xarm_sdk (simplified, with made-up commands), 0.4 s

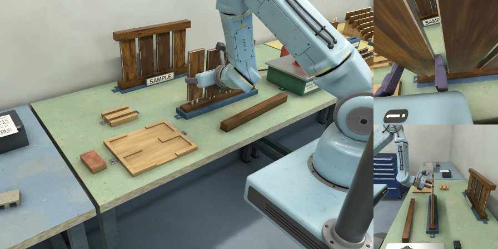R 586 20 136, 94 0 -34, 0 -100 0, 62. Base. Camera -206 688 592, 67 -51 -53, -59 -81 2
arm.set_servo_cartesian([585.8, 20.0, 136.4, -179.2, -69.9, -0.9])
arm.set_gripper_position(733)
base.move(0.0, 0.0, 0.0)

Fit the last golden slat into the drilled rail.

arm.set_servo_cartesian([585.6, 20.2, 121.8, -179.1, -69.9, -1.0])
arm.set_gripper_position(624)
base.move(0.0, -0.1, 0.0)
